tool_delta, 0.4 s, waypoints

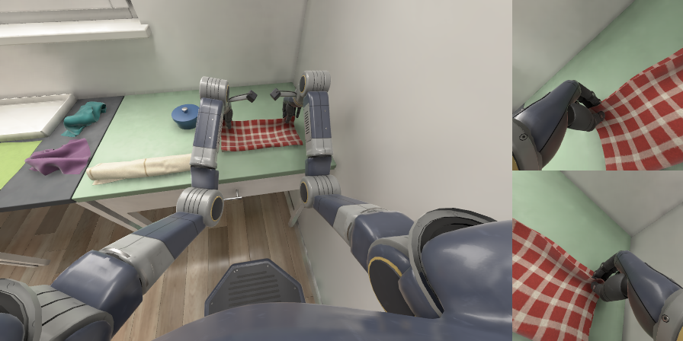R 128 455 581, 0 100 0, -15 0 99, 0, tips 15 43 123, 21 54 125, 4 53 125, -12 48 122, -28 51 110. L -110 455 545, 0 100 0, 15 0 -99, 0, tips 17 -43 123, 22 -56 126, 4 -54 125, -13 -49 122, -28 -51 109. Base. Head -9 54. Camera 1298, 0 82 58, 100 0 0

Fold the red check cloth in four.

R499504504t502513495i499490496m500497499r500501500l500501500 L500498504501500500500t500487495i499510496m501504498r500500500l500499500 B500500500 E497495
